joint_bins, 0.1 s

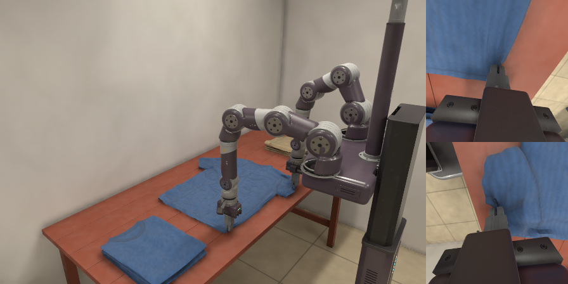R joints 8 26 83 68 -2 3 -96, 316 -226 849, 0 0 -100, 100 -1 0, 2. L joints 9 75 7 99 -3 -1 -96, 402 243 821, -1 0 -100, -100 0 1, 2. Torso joints 862. Base. Camera -267 1204 1690, 57 -73 -38, -79 -61 -2

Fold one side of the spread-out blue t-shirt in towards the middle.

129 117 127 138 129 130 126 0 128 126 128 130 128 128 128 0 128 128 128 128
